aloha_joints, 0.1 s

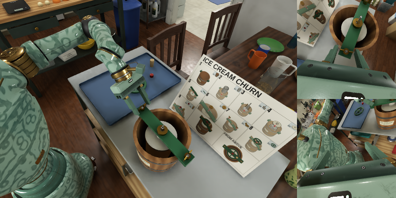R joints 85 58 -26 113 -76 111 -37, 355 -191 347, -15 82 -55, 93 -7 -37, 110. L joints 111 52 -84 114 -121 77 11, 561 158 197, 53 -35 -77, -55 -84 0, 52. Torso joints 263. Base. Camera 607 -191 686, -4 62 -78, 99 11 4
[1.938, 0.913, -1.470, 1.996, -2.110, 1.352, 0.191, 0.47, 1.490, 1.010, -0.458, 1.974, -1.334, 1.945, -0.639, 1.00, 0.263, 0.000, 0.000, 0.000]

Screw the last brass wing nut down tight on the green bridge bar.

[1.936, 0.914, -1.467, 1.993, -2.101, 1.347, 0.179, 0.47, 1.490, 1.010, -0.458, 1.974, -1.334, 1.945, -0.639, 1.00, 0.263, 0.000, 0.000, 0.000]
